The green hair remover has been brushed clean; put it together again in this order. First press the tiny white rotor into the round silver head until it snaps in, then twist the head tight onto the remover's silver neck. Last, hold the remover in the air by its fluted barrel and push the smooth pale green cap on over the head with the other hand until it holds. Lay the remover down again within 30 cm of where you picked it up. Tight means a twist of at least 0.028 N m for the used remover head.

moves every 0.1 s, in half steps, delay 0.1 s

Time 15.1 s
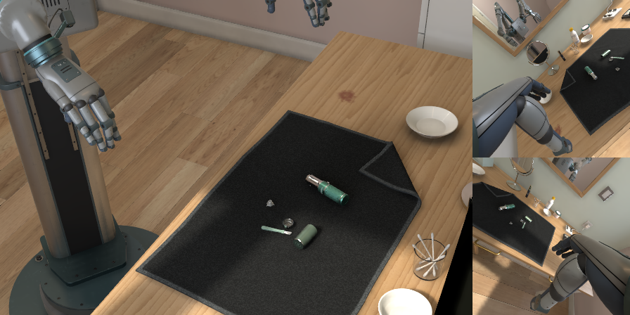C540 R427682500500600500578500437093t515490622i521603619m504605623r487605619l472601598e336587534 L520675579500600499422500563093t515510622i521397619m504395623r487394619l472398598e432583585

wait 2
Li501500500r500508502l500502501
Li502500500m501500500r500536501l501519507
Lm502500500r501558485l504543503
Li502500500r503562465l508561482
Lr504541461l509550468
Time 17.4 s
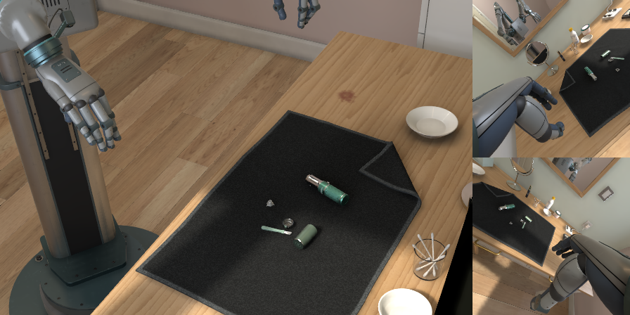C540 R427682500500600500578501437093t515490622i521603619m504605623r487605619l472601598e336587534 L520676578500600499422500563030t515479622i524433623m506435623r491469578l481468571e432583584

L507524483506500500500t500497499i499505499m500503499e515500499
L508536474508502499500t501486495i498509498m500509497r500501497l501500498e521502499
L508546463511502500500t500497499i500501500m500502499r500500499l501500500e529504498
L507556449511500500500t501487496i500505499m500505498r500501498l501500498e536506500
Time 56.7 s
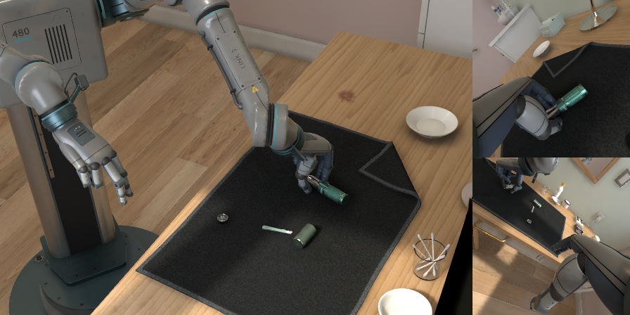C540 R427714500500600500578500437093t515490622i524603619m506605623r492531578l482533570e336620534 L525734518499600500427500432023t516473622i524437623m506433623r491469578l481468570e468647567

Lm500505500
Lt499495500m500505500
Lt500500499i499498500m500505500
L500500500t500498499i499499500m500501500
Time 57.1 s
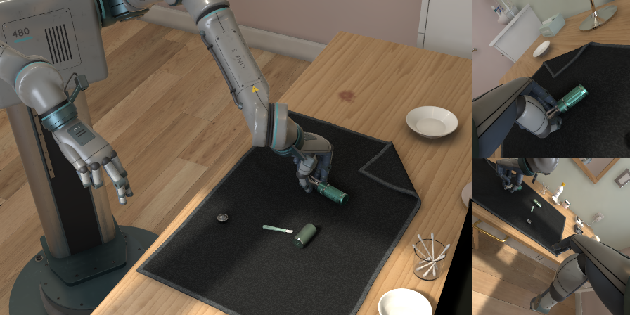C540 R427714500500600500578500437093t515490622i524603619m506605623r492531578l482533570e336620534 L525734518499600500427500432017t515471623i524438623m506438624r491469578l481468570e468646568

Lt501489497i499506499m500505498r500500498l501500499
Lt501481494i499511497m499508496r500501496l502500497
Lt502476492i498513497m499511495l502500496
Lt502478491r500501496l502500496
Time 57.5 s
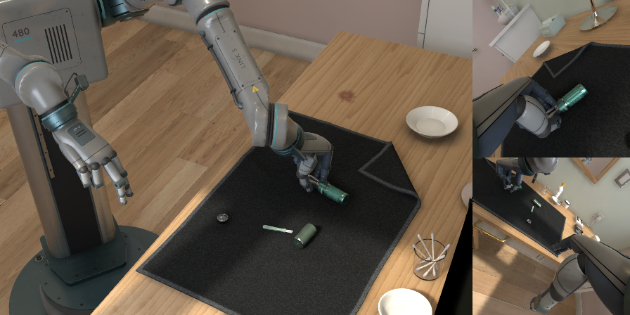C540 R427714500500600500578501437093t515490622i524603619m506605623r492531578l482533570e336620534 L525734518499600500427500432014t515468622i524439623m506439623r491469576l482468568e468646568

Lr500501496l502500496
Lm500511495r500501496l501501496
Lr500501496l501501496
Lr500501496l501501496
Lr500501496l501500496
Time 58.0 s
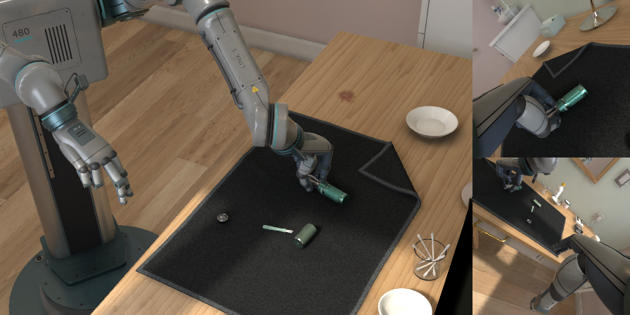C540 R427714500500600500578501437093t515490622i524603619m506605623r492531578l482533570e336620534 L525734518499600500427500432014t515468622i523439622m507440623r491470572l483469563e468646568

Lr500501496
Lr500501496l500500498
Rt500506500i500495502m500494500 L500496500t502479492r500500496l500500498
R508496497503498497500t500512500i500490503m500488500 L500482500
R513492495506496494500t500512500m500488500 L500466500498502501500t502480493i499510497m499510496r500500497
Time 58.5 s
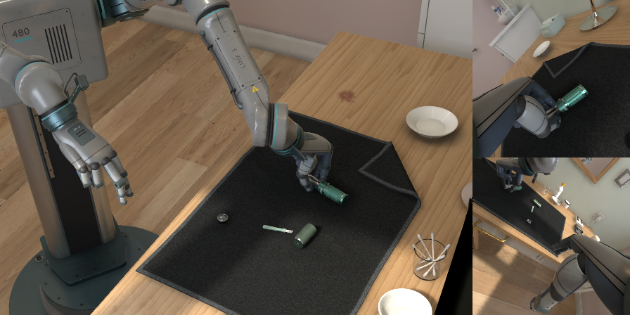C540 R427714500500600501578501437093t515493622i524601620m506602623r492531578l482533570e335621533 L525734518499600500427500432014t515468622i523440622m507440623r492472566l483469557e468646568

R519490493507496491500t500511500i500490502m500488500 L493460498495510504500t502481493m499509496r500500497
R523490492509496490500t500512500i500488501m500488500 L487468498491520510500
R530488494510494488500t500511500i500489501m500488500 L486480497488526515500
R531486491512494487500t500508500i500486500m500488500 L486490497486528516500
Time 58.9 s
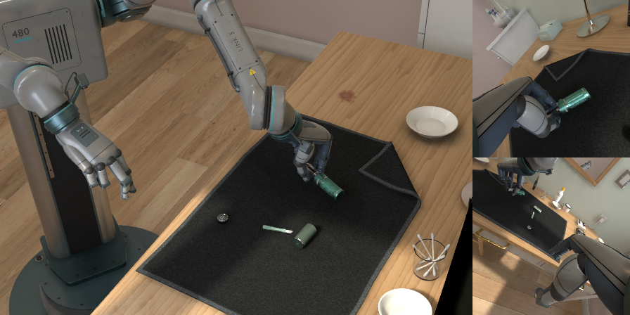C540 R432712499506600507580499440064t515508622i524587623m506587623r492531578l482533570e333626527 L523726517494600495420493440012t514468622i523441622m507441622r492472565l483469556e468638574

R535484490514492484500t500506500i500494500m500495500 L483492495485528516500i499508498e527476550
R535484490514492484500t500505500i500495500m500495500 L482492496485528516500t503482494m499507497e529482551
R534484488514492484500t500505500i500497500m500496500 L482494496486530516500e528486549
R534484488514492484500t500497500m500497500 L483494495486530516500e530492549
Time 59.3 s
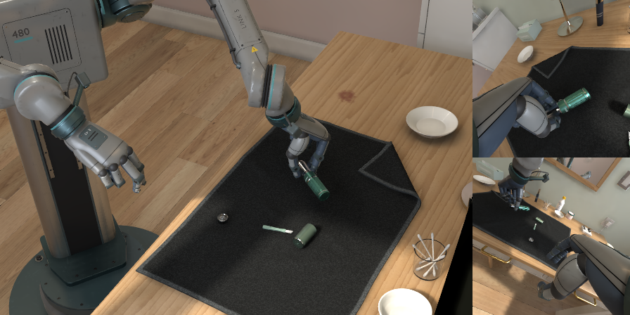C540 R440709498516597518583496445047t515516622i524578623m506578623r492531578l482533570e330636518 L518724516481597487411477460012t514468622i524441622m506441622r492472565l483469556e474634585

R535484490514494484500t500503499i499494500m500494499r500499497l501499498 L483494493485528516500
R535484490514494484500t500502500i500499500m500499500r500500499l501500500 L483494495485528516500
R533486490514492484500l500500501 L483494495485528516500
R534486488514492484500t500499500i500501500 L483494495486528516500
